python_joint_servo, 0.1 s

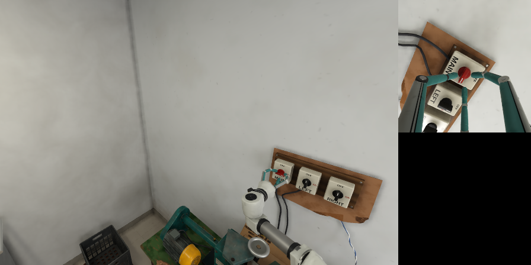R joints 113 14 -124 62 28 -70 103, 936 -223 1438, 85 -53 0, 0 -1 100, 39, tips 0 -26 199, 22 13 200, -22 13 200. Torso joints 418. Base. Camera 79 15 1983, 91 20 -36, 22 -98 0
arm.servo_j([1.973, 0.250, -2.158, 1.078, 0.494, -1.217, 1.798])
arm.gripper.move(0.039)
arm.move_thumb(0.000, -0.026, 0.199)
arm.move_index(0.022, 0.013, 0.200)
arm.move_middle(-0.022, 0.013, 0.200)
torso.move(0.418)
base.move(0.000, 0.000, 0.000)

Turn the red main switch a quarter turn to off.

arm.servo_j([1.952, 0.234, -2.161, 1.000, 0.494, -1.159, 1.783])
arm.gripper.move(0.029)
arm.move_thumb(0.000, -0.022, 0.199)
arm.move_index(0.018, 0.010, 0.200)
arm.move_middle(-0.018, 0.010, 0.200)
